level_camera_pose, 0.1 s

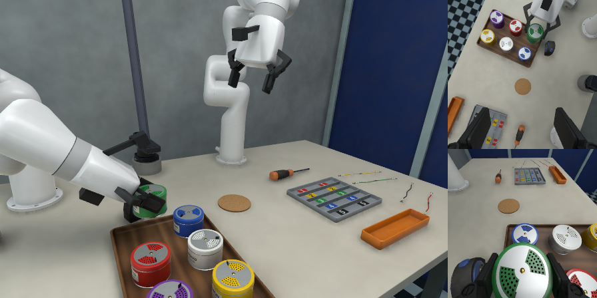R -145 271 498, 70 60 38, 47 0 -88, 68. L 64 48 655, -23 95 -21, -79 -6 61, 89. Camera 381, 1 31 95, 100 -4 0
R464568375570560538547500412068 L516512414477595479421494561089

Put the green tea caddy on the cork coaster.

R473562383570560538548500412059 L519526418466588468424495565089
